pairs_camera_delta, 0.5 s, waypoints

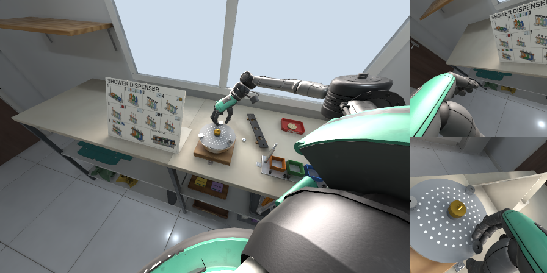R 84 -72 684, 0 69 73, -97 16 -16, 32, tips 15 23 124, 24 70 125, 6 70 125, -10 40 66, -22 39 60. L -363 16 201, -2 69 73, 53 62 -58, 96, tips 15 12 123, 21 -106 124, 4 -106 125, -13 -107 122, -28 -104 102. Base. Head -32 45. Camera 554, 2 -69 -72

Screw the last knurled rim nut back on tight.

R: position x=-1 y=-2 z=+0 rotation rx=+0.8 ry=-43.2 rz=-46.5 grip=+1 thumb thumb_x=+0 thumb_y=+0 thumb_z=+0 index index_x=+0 index_y=+0 index_z=+0 middle middle_x=+0 middle_y=+0 middle_z=+0 ring ring_x=+0 ring_y=+0 ring_z=-1 little little_x=+0 little_y=-1 little_z=+0 | L: position x=-1 y=+0 z=+0 rotation rx=+0.0 ry=+0.0 rz=+0.0 | base forward=+0 left=+0 turn_left=+0.0
